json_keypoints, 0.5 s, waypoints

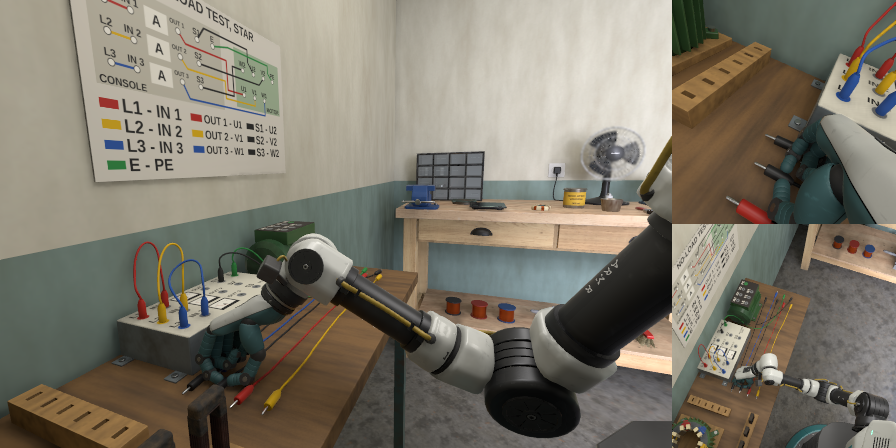R 561 -254 -1, 4 38 -92, 100 -4 3, 1, tips 18 35 107, 19 57 109, 7 44 74, -10 40 66, -21 39 59. Base. Camera 291 122 306, 25 -95 -17, -97 -25 -2
{"arm": {"points": [556.3, -299.1, 109.8, 550.6, -253.3, -1.4, 571.2, -254.1, -0.9], "thumb": [17.8, 34.6, 106.6], "index": [18.6, 56.6, 108.8], "middle": [6.6, 43.9, 74.0], "ring": [-10.2, 40.1, 65.7], "little": [-21.4, 39.1, 59.3]}, "base": [0.0, 0.0, 0.000]}

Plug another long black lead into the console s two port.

{"arm": {"points": [555.8, -300.6, 108.1, 548.0, -253.2, -2.3, 568.5, -253.9, -2.2], "thumb": [17.7, 39.5, 104.1], "index": [19.6, 50.7, 105.8], "middle": [6.6, 44.0, 70.0], "ring": [-10.4, 41.1, 61.9], "little": [-20.6, 40.2, 56.1]}, "base": [-0.1, 0.0, 0.000]}
